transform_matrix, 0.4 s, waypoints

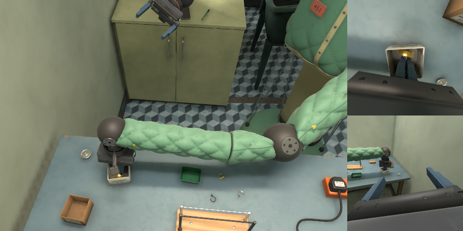R 693 -328 285, 92 40 -7, 39 -82 42, 110. L 1019 1 23, 9 6 -99, 78 -62 3, 4. Camera 1095 476 904, -32 -52 -79, -85 52 0
right matrix: -0.107 0.388 0.915 0.693 0.412 -0.821 0.396 -0.328 0.905 0.420 -0.072 0.285; gripper: 0.110
left matrix: 0.619 0.780 0.088 1.019 0.779 -0.625 0.058 0.001 0.100 0.032 -0.994 0.023; gripper: 0.004

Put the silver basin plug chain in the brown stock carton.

right matrix: -0.109 0.387 0.916 0.693 0.413 -0.820 0.396 -0.328 0.904 0.422 -0.071 0.286
left matrix: 0.617 0.593 0.517 1.009 0.676 -0.736 0.037 0.011 0.402 0.327 -0.855 0.165; gripper: 0.000
